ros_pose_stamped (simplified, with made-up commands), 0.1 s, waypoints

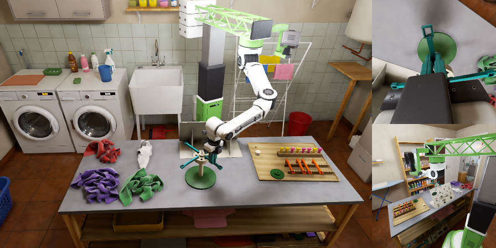R 690 -456 199, 0 0 -100, 23 -97 0, 9. Base. Camera 1477 -1005 1074, -74 37 -56, 44 90 0
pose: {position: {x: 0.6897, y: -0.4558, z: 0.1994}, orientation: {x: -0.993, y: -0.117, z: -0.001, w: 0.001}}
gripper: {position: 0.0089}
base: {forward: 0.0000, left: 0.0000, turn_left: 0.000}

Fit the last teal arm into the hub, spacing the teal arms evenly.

pose: {position: {x: 0.6897, y: -0.4558, z: 0.1914}, orientation: {x: -0.993, y: -0.117, z: -0.001, w: 0.001}}
gripper: {position: 0.0000}
base: {forward: 0.0001, left: -0.0001, turn_left: -0.001}
